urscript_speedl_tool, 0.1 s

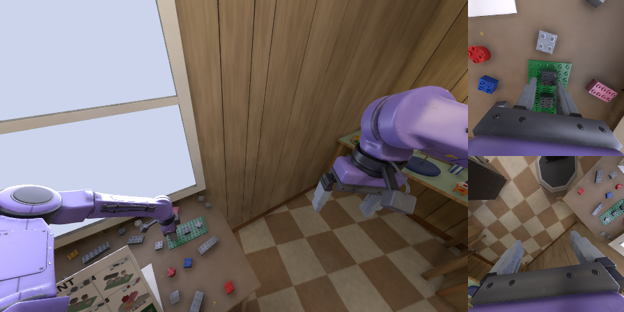R 242 305 207, 0 100 0, -99 0 13, 94. L -284 742 359, 0 100 0, -36 0 93, 38. Base. Camera 793, 0 61 79, 100 0 0

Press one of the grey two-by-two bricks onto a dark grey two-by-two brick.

speedl(in_tool([0.000, 0.000, 0.000, 0.00, 0.00, 0.00]), a=5) # right
rq_move(0) # right
speedl(in_tool([0.166, -0.036, 0.001, -0.06, -0.03, 0.08]), a=5) # left
rq_move(138) # left
set_base([0.000, 0.000, 0.00])
